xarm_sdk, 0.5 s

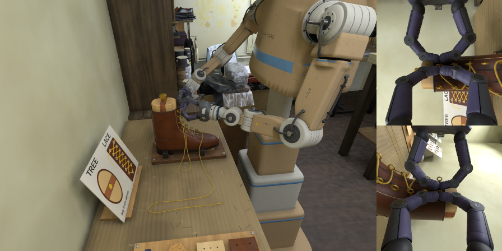R 441 -24 233, 32 95 0, 1 0 100, 0, tips 0 -8 130, 0 6 130. L 440 -15 234, 87 -50 0, -1 -2 -100, 0, tips 0 8 131, 0 -6 132. Base. Camera 447 828 642, -4 -86 -51, -100 8 -5
right.set_servo_cartesian([440.6, -23.9, 233.0, 90.2, -0.5, 161.1])
right.set_gripper_position(0)
right.move_thumb(0.0, -8.0, 129.6)
right.move_index(0.0, 6.5, 130.4)
left.set_servo_cartesian([439.8, -14.7, 233.5, -89.8, -1.1, -119.8])
left.set_gripper_position(0)
left.move_thumb(0.0, 8.3, 130.8)
left.move_index(0.0, -5.6, 131.9)
base.move(0.0, 0.0, 0.0)

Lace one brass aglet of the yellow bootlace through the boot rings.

right.set_servo_cartesian([440.7, -24.0, 233.0, 90.2, -0.5, 161.1])
right.move_thumb(0.0, -2.5, 126.6)
right.move_index(0.0, -1.0, 125.4)
left.set_servo_cartesian([439.8, -14.8, 233.6, -89.8, -1.1, -119.7])
left.set_gripper_position(49)
left.move_thumb(0.0, 13.9, 130.2)
left.move_index(0.0, -12.6, 130.2)
base.move(0.0, -0.1, 0.0)
